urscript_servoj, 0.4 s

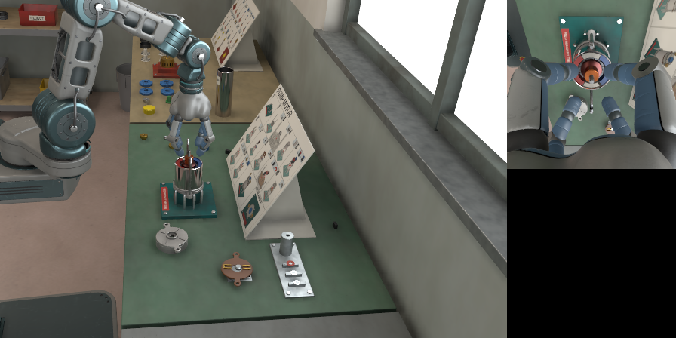R joints 54 -75 9 118 0 53 70, 462 -19 182, 0 0 -100, 65 -76 0, 54, tips 0 -37 158, 36 0 157, 0 36 158, -36 0 158. Torso joints 580. Base. Camera 242 -1373 919, 25 83 -50, 97 -24 8
servoj([0.9470, -1.3118, 0.1494, 2.0613, 0.0039, 0.9306, 1.2215])
rq_move(169)
set_thumb([0.000, -0.037, 0.158])
set_index([0.036, 0.000, 0.157])
set_middle([0.000, 0.036, 0.158])
set_ring([-0.036, 0.000, 0.158])
set_torso([0.580])
set_base([0.000, 0.000, 0.0000])

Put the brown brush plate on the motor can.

servoj([1.0217, -1.2381, 0.0982, 2.0276, 0.0071, 1.0224, 0.9938])
rq_move(119)
set_thumb([0.000, -0.053, 0.158])
set_index([0.052, 0.000, 0.157])
set_middle([0.000, 0.052, 0.157])
set_ring([-0.052, 0.000, 0.157])
set_base([0.000, 0.000, -0.0004])
